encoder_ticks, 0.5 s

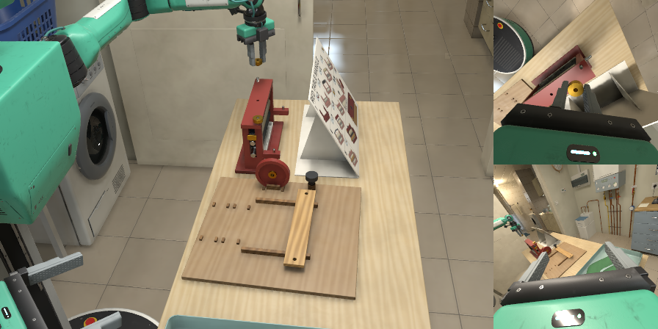R joints -5 47 51 125 -68 75 -20, 429 -426 446, 69 71 -16, 70 -70 -11, 110. L joints 105 84 -103 86 -88 92 134, 505 652 265, 0 -1 -100, 74 67 0, 29. Torso joints 707. Base. Camera 737 -846 984, -15 79 -60, 99 14 -7
1993,2583,2626,3474,1274,2896,1823,110,3248,3000,873,3025,1046,3095,3575,29,707,0,0,2048

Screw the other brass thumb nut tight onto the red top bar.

1993,2583,2626,3475,1274,2896,1823,110,3219,3005,866,3001,1042,3061,3649,18,707,0,0,2048
